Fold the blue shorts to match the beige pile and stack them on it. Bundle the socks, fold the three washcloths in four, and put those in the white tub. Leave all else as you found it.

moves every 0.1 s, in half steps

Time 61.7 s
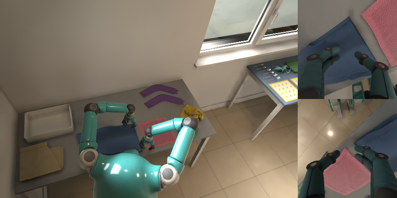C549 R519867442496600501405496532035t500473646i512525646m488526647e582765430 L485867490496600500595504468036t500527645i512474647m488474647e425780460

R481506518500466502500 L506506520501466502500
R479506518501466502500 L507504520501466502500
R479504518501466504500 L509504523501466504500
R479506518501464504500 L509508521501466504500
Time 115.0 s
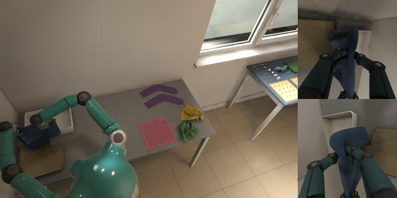C549 R342820453483588544530547417004t500477644i512498645m488499645e417755463 L304820439484588544471453583002t500518644i512498645m488500646e349772348

hold
hold
hold
hold
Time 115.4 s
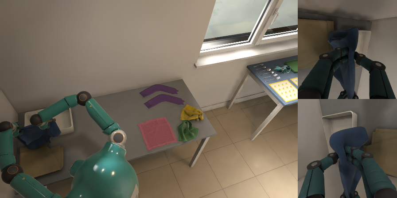C549 R342820453484588544530547417004t500477644i512498645m488499645e417755463 L304820439484588544471453583002t500518644i512498645m488500646e349772348

hold
hold
hold
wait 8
R501504502 L497504499
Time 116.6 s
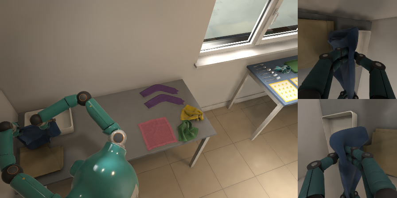C549 R342820453484588544530547417004t500477644i512498645m488499645e417755463 L304820439484588544471453583002t500518644i512498645m488500646e349772348

R500510504500502500500 L496512500500498500500
R500518504 L493518499
R500522504 L491522500
R501526502 L493526499
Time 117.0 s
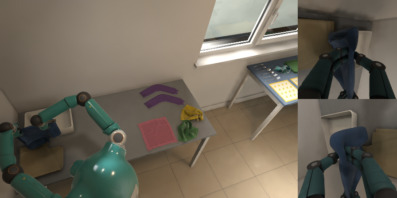C549 R341823453484588544530547417004t500477644i512498645m488499645e416757463 L303823440484588544470453583002t500518644i512498645m488500646e349774349

R504528498 L496528495
R507526490503502501500 L498528486503500501500
R508524483 L502524479
R508522479 L503520472
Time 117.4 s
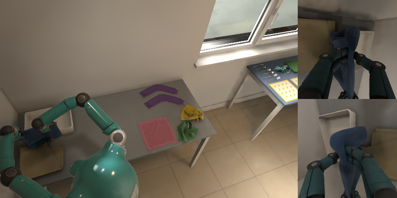C549 R342828452484588545530548417004t500477644i512498645m488499645e414759463 L303829438484588545470452582002t500518644i512498645m488500646e347776345

R510520478 L503520472
R512520477 L504520474
R512520477503502501500 L504522474502500499500
R510522478 L504522474503500501500
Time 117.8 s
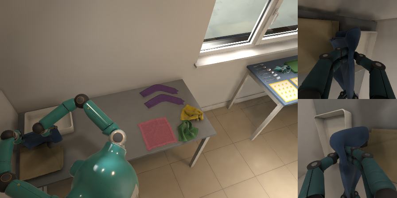C549 R344833447483587546529549418004t500477644i512498645m488499645e412760461 L305833433484587546470451582002t500518644i512498645m488500646e344775338

R510522478 L504522474
R511522480503500501500e492500491 L504522474501498502500
R509522481e490500487 L505522476e492494473
R511522480i500480488 L504522474502500499500e493496475
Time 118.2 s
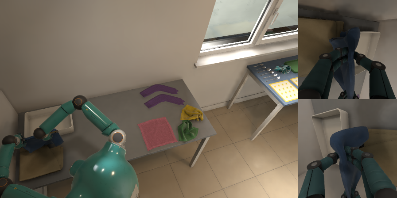C549 R345838442483586547530550419004t500477644i512498645m488499645e410761459 L306838429483587547470450581002t500518644i512498645m488500646e342775332

R511520480501502502500 L502520475503500501500
R511522480503502501500 L505524476
R508524479 L505524476
R508522479 L502522475503500501500
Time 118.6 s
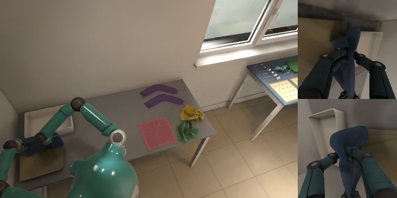C549 R346842438483586549529552419004t500477644i512498645m488499645e407763456 L308843424482586548471449581002t500519644i512498645m488500646e341775327

R511522480503500501500 L503522477
R512522482 L505522476
R510520483 L504518479500500500500
R507516486501502502500 L504514483
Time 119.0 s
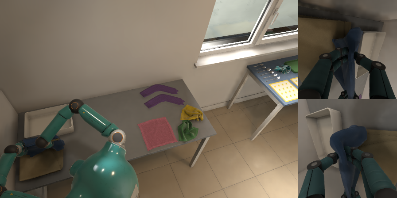C549 R348847434482585550529553420004t500477644i512498645m488499645e405765454 L309847420482585550471447580002t500519644i512498645m488500646e340776322

R507510490 L501510487
R505506496 L500506491501498502500
hold
L497500497500500500500
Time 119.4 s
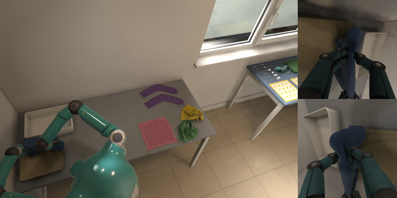C549 R348848433482585550528553420004t500477644i512498645m488499645e404766453 L309848419481584550471446579002t500519644i512498645m488500646e339775321

hold
hold
R504500500
hold
hold
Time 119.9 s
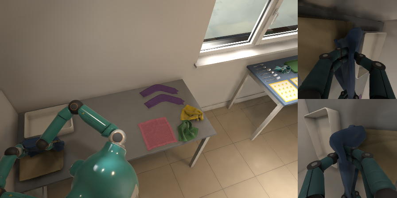C549 R348848433482585550528553420004t500477644i512498645m488499645e404766453 L309848419482584550471446579002t500519644i512498645m488500646e339776321

hold
hold
R505502496 L499502492
R506504489502502499500 L501504487
R508506483 L502506479503500501500
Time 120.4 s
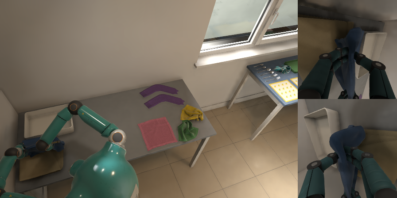C549 R348849431482584551528554421004t500477644i512498645m488499645e404766452 L310849417482584551471446579002t500519644i512498645m488500646e339776320

R509508481503500501500 L505508476
R511512475 L506512473
R510514474503502501500 L505514472503498501500
R511516475503502503500 L505516472
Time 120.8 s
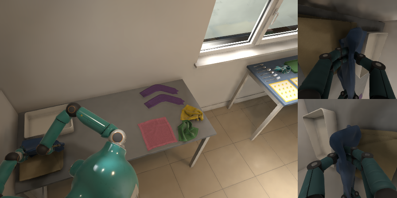C549 R350851426482583552528555421004t500477644i512498645m488499645e401767449 L311851412481583552471444578002t500519644i512498645m488500646e339775315

R509516476 L505518472503500501500
R510518478504500500500 L506518473503500501500
R510520478504502500500 L507520475503500501500
R511522480503502503500 L507522477503500501500
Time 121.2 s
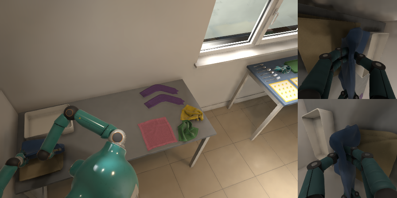C549 R351855422481582554528557423004t500477644i512497645m488499645e399770445 L312855408480582554472442577002t500519644i512498645m488500646e339776310

R509524481503500503500e490508476 L506524478503500501500
R509524481503500501500 L504524479504500500500
R507524482503502501500 L506524478503500501500
R508526483503502501500 L506526480503500501500e499508487
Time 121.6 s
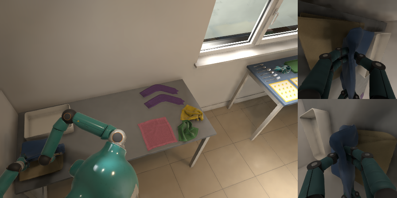C549 R353860418480580556527560424004t500477644i512497645m488499645e396772440 L314860403480580556473440575002t500519644i512498645m488500646e338778306

R508524483503500503500 L505526481503500503500e498510486
R508526483505500502500 L505526481503500503500
R508526483 L505528481503500501500
R508526483503500501500 L504524483504498500500
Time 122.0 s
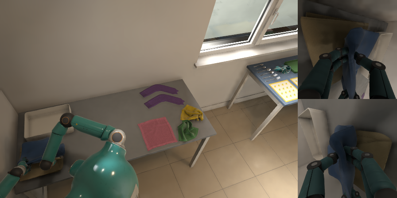C549 R354865414479578558526562426004t500477644i512497645m488499645e394777436 L315866400479578559474438574002t500519644i512498645m488500646e338781303

R507526486503500503500 L505526482504498500500
R507526486505502502500 L505526482503500501500
R507526486505502502500 L506526484503500503500
R507528486 L504526485505500502500
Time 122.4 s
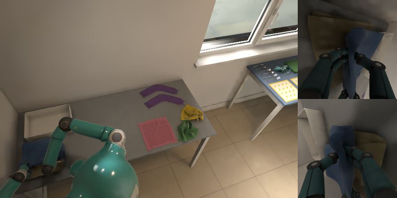C549 R355871411478576561526565428004t500477644i512497645m488498645e392781431 L316871397478576561474435572002t500519644i512499645m488500646e338787299

R507528486503500501500 L504528485
R506524489503500503500 L503524488503500501500
R507522490503500503500 L504522489503500501500
R505518491 L505518491503500501500
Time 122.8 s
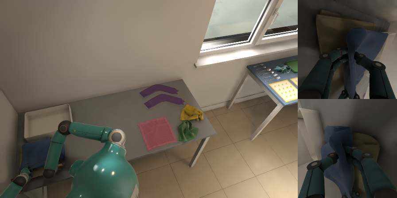C549 R356876409477575563525567430004t500477644i512497645m488498645e391786427 L316876395477575562474434570002t500519644i512499645m488500646e338793295

R504514494 L501512493503500501500
L500508496
R502502499502500499500
hold
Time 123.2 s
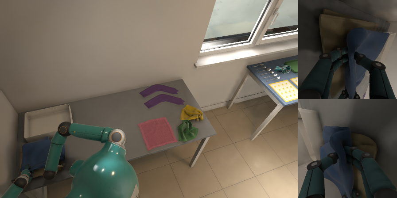C549 R356877408478574563525567430004t500477644i512497645m488498645e391787426 L317878394477574563475433570002t500519644i512498645m488500646e339796293

hold
hold
R502500499 L499500498
R501500497 L500500496
R503500492 L502498490
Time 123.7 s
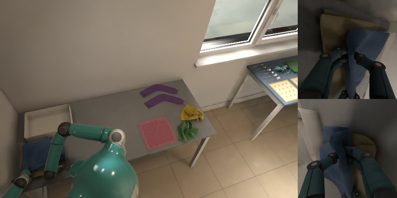C549 R356877408478574563525567430004t500477644i512497645m488498645e391788426 L317878393477574563475433570002t500519644i512498645m488500646e339796293

R502500490 L501498488
R503500488 L501498487
R503500488 L503500486
R503498488 L503500486e503492492
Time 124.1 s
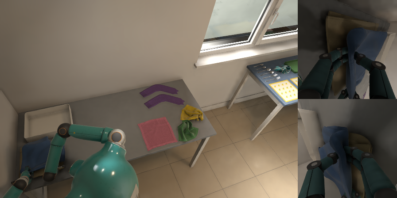C549 R357877405478574563525567430004t500477644i512497645m488498645e391788424 L318877391477574563475433570002t500519644i512498645m488500646e339795291

R503498488 L503500488
R502500490 L502498490
R504502494 L502502490
hold
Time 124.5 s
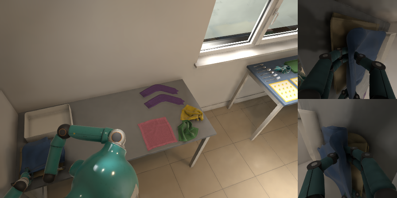C549 R358877403478574563525567430004t500477644i512497645m488498645e391788422 L318877389477574563475433570002t500519644i512498645m488500646e340795289

hold
R500500500
hold
Rt500527488i500481488 Lt500473487i500519489m500522487
Rt500520492i500492494m500492494 L499498498t500481492i500509494m500510493
R501500497t500505499i500514501m500514501 Lt500498499i500489500m500488500
R501498497t500494501i500527502m500525502 L501498497t500510501i500475501m500479500
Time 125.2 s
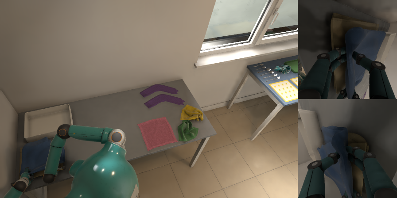C549 R358877403478574563525567430006t500479644i512502645m488503645e391788422 L318877389477574563475433570005t500518644i512495645m488496646e340794289

R501498497t500491502i500525501m500525501 Lt500513501i500474501m500473500
R501498497t500489502i500523500m500523500 L502498499t500513502i500480501m500477500
Rt500496501i500511500m500511500 L501500497t500505501i500489501m500489501
R501498497t500499500i500504500m500504500 L503502497i500492501m500494501
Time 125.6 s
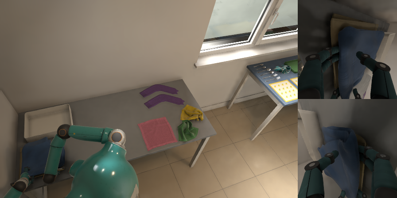C549 R358877402478574563525567430043t500469646i512530646m488530646e391788422 L318876388477574563475433570040t500531646i512474646m488473646e340794288

Lt500499500i500493501m500495501
Rm500499500 L501504497i500493501m500495501
Li500493501m500495501
Lm500495501
Li500493501
Lm500495501
hold
R499502498 Li500493502
R499504498 Lm500495501
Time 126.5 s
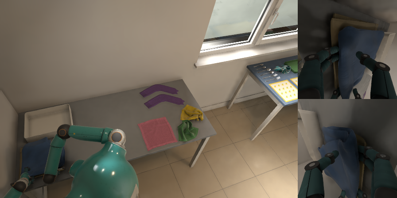C549 R358877402478574563525567430042t500470646i512529646m488529646e390788422 L318876388477574563475433570042t500530646i512471646m488472646e340794288

Lm500495501
hold
hold
R501500497498500501500 L500506496499500498500
R501502493496500500500 L502506490497500497500
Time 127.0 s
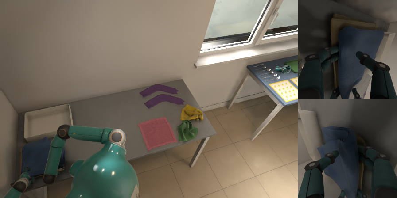C549 R358877402478574563525567430042t500470646i512529646m488529646e390789422 L318876388477574563475433570042t500530646i512471647m488471647e340793288

R503502488495500498500 L505508487495500498500
R504502485495500498500e499496494 L505508482495500498500m500496501
R507504482495500498500 L507504482495500498500i500498500m500501500
R506504480492500497500 L507502482492500497500i500504499m500503499
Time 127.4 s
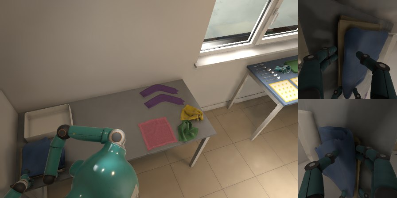C549 R359878399479577560526564427042t500470646i512529646m488528646e390788421 L319877384478577560474436572047t500530646i512466648m488467647e340792287

R508502479492500497500 L509502481492500497500i500505499
R507500482492500497500 L507500482492500497500m500502500
R509502481492500497500 L508502479492500497500
R506502480492500497500 L506502480492500497500m500501500
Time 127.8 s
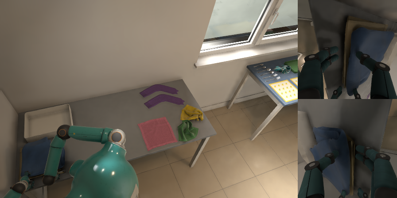C549 R361878395480581556527559424042t500470646i512529646m488528646e390789421 L321878380480580556472441576043t500530646i512470647m488470647e341788286

R506502480492500497500 L506502480492500497500i500501500
R506502480492500497500 L506500480492500497500
R509502481490500498500 L509500481489500496500e501476506
R509500481488500497500 L509500481488500497500e500474511
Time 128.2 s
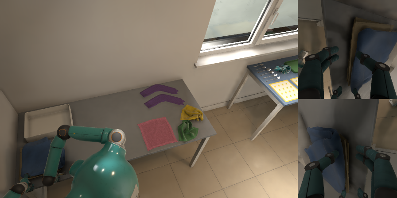C549 R363879390482585550528553420042t500470646i512529646m488528646e390789421 L323878375482585550471447579042t500530646i512471647m488471647e341784286

R507492486487500495500 L507492486488500497500
R505486491489500496500 L504486489489500494500
R504482494490500498500 L502482495489500496500
R502480495492500497500 L503480497492500497500
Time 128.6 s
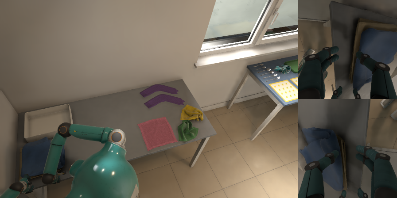C549 R364876387484589543530546416042t500470646i512529646m488528646e391787425 L324876373484589543469454584042t500530646i512471647m488471647e341779288

R501480497494500496500 L504480498495500498500
R502482499495500498500 L502482499495500498500
R500486500 L500486500495500498500
R501490502497500499500 L498488501
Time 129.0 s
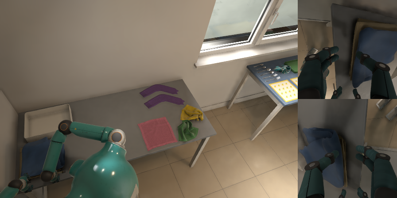C549 R364872387486591539530542414042t500470646i512529646m488528646e392785428 L325872372486591539469458585042t500530646i512471647m488471647e342775289

hold
R500498500 L500498500
hold
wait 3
L500502500
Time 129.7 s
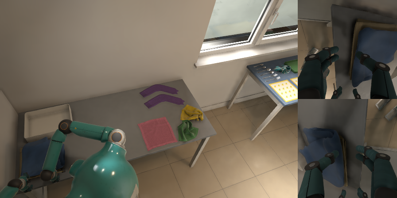C549 R364871387486591539531541414042t500470646i512529646m488528646e392784428 L325871372486591539469459586042t500530646i512471647m488471647e342775289

L501506497
hold
hold
L499498503
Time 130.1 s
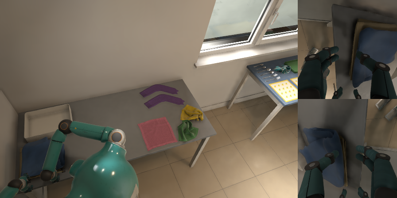C549 R364872387486591539531541414042t500470646i512529646m488528646e392785428 L325872372486591539469459586042t500530646i512471647m488471647e342775289

R504494505497502499500 L499494507497500499500
R507490510496504500500 L497488514
R509484516496506500500 L494480522496500500500e496482526
R512480517494508501500 L493474529495500498500
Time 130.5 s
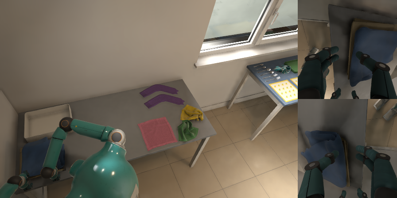C549 R366869389488592536528538412042t500470646i512529646m488528646e392783432 L324869376487592537469461587042t500530646i512471647m488471647e341773292

R514476522492510501500 L493470534492500497500
R515472524492510501500e516472537 L489466535493500499500
R518472525494510501500 L490466537493500499500
R517472523493510499500 L492466536492500497500
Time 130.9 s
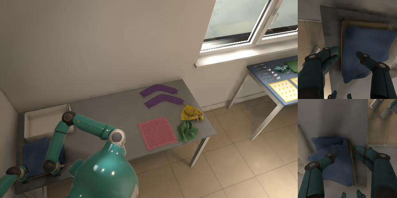C549 R369863394489594532521534408042t500470646i512529646m488528646e395778440 L322861383488594532468466589042t500530646i512471647m488471647e341770300

R517474523491510500500 L493468538492500497500
R518474525491508500500 L492468536493500499500
R517476523492508501500 L493468534495500498500
R513478520494508501500 L493472529495500498500
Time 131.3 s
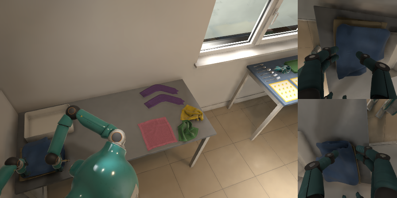C549 R373858399490596526515528405042t500470646i512529646m488528646e400775449 L321854391490596527467471590042t500530646i512471647m488471647e341768307

R511482515496506500500 L495478524495500498500
R507488510496504500500 L495484518
R504494505 L498492510
R501498502500502500500
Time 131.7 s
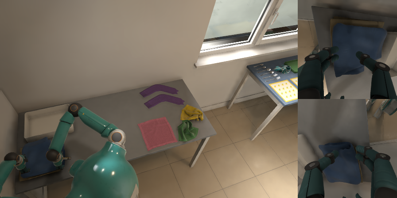C549 R374855401491597524512525404042t500470646i512529646m488528646e402773454 L320852394491596525467474591042t500530646i512471647m488471647e341767312

L500500500
R500500500
hold
hold
R504496514497502499500
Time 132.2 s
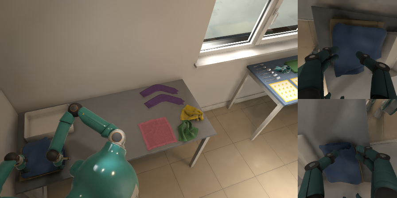C549 R374855401491597525512526404042t500470646i512529646m488528646e402773453 L320852394491596525467473591042t500530646i512471647m488471647e341767312

R509494526495504498500
R513492540493506499500
R517492549493506499500
R519490559490508498500
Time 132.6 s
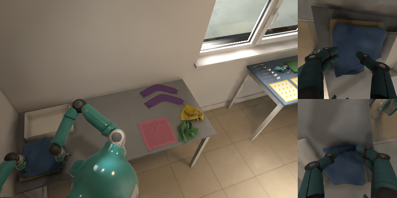C549 R377854409493598520508521403042t500470646i512529646m488528646e408772463 L320852394491596525467473591042t500530646i512471647m488471647e341767312

R523492567490510498500
R523494568490510498500
R523496568490510498500e567496558
R522498569490510498500e570496555
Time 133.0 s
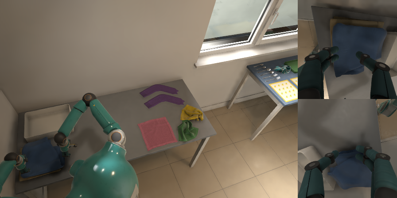C549 R381852423495599513501513401042t500470646i512529646m488528646e422772476 L320852394491596525467473591042t500530646i512471647m488471647e341767312

R522500569488510499500e573500551
R522502569489504500500
R523502568491498504500
R523506568492496508500
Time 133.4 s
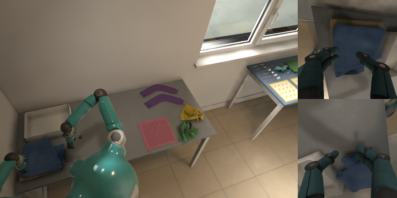C549 R386852438495600506498506400042t500470646i512529646m488528646e439773487 L320852394491596525467473591042t500530646i512471647m488471647e341767311

R523512567492494508500
R522518565492494508500
R522520565493494510500
R520520561493494510500
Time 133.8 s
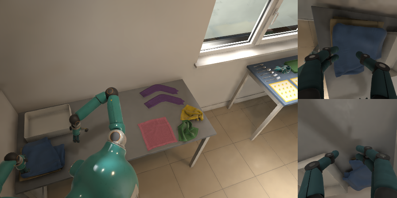C549 R391856452488599499502500400042t500470646i512529646m488528646e457775493 L320852394491596525467473591042t500530646i512471647m488471647e341767311

R517518554492496508500
R512516543493496505500
R509514531497498503500
R505508517
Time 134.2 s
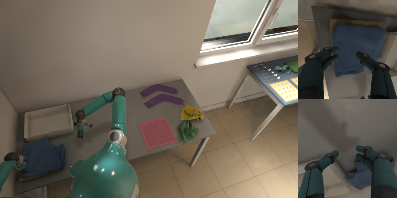C549 R393859462484599495505496400042t500470646i512529646m488528646e467777495 L320852394491596525467473591042t500530646i512471647m488471647e341767311

R502502505500500500500
hold
hold
L497500508t500495500i500505500m500504500
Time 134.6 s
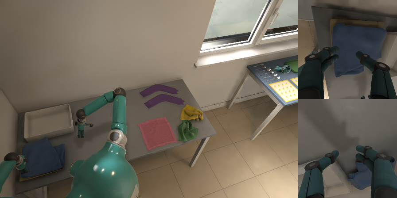C549 R394859463484599495505496400042t500470646i512529646m488528646e468777495 L320852394491596525467473591042t500530646i512471647m488471647e341767311

L492500517503500501500t500488500i500512500m500512500
L488502523505500502500t500487500i500512500m500512500
L486502528505500502500t500489500i500512500m500512500
L484504533505500502500t500492497i500506498m500506498
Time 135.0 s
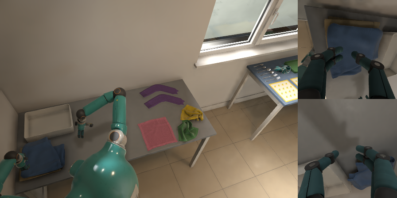C549 R394859463484599495505496400042t500470646i512529646m488528646e468777495 L318852398490596528468470590017t500517646i512483647m488483647e340769315

L483506536508500503500t500497500i500503500m500503500
L483506536511500504500t500493497i500506498m500505498
L481506537511500504500t500485494i500512496m500512496
L481510537508500503500t500499500i500501500m500501500
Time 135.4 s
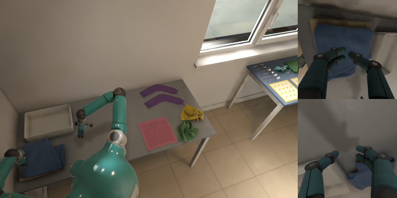C549 R394859463484599495505496400042t500470646i512529646m488528646e468777495 L315853405488594533468465588005t500511644i512489646m488488645e340772319

L483512536508500503500t500507503i500496502m500497502
L483512536511500504500
L482512534511500504500t500505502
L482514534509500505500
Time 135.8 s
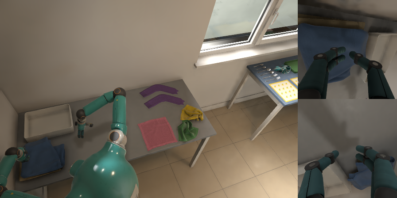C549 R394859463484599495505496400042t500470646i512529646m488528646e468777495 L310856414486591540469458585009t500514645i512487647m488488646e340777324

L483514536509500505500
L482516534511500504500
L482516534511500504500
L481518532511500504500
